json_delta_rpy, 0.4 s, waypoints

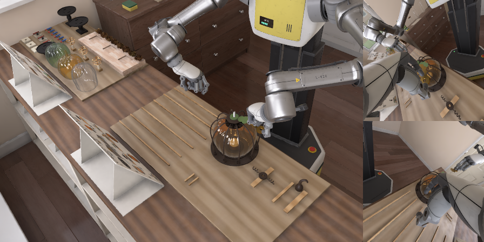R 523 -141 977, -3 -1 -100, -21 98 0, 39, tips 13 13 129, 16 89 130, 7 47 80, -11 44 71. L 597 207 1007, -3 -3 -100, 47 88 -4, 12, tips 16 -31 123, 18 -71 124, 7 -49 68, -11 -47 60. Base. Camera 1386 620 1903, -51 -51 -69, -63 77 -10

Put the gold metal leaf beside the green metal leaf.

{"right": {"position": {"x": 0.3, "y": -0.2, "z": 0.0}, "rotation": {"roll": 0.1, "pitch": 0.0, "yaw": 0.0}, "thumb": {"thumb_x": -0.4, "thumb_y": 0.0, "thumb_z": 0.0}, "index": {"index_x": 0.0, "index_y": 0.1, "index_z": 0.0}, "middle": {"middle_x": 0.0, "middle_y": 0.0, "middle_z": 0.1}, "ring": {"ring_x": 0.0, "ring_y": 0.2, "ring_z": -0.3}}, "left": {"position": {"x": -27.7, "y": -90.0, "z": 20.6}, "rotation": {"roll": 0.8, "pitch": -0.1, "yaw": -4.3}, "grip": 0.00, "thumb": {"thumb_x": 1.0, "thumb_y": -11.9, "thumb_z": -4.0}, "index": {"index_x": 2.0, "index_y": 11.0, "index_z": -5.0}, "middle": {"middle_x": 0.0, "middle_y": 0.7, "middle_z": 0.0}, "ring": {"ring_x": 0.0, "ring_y": 0.0, "ring_z": -0.1}}, "base": {"forward": -0.2, "left": -0.2, "turn_left": 0.0}}
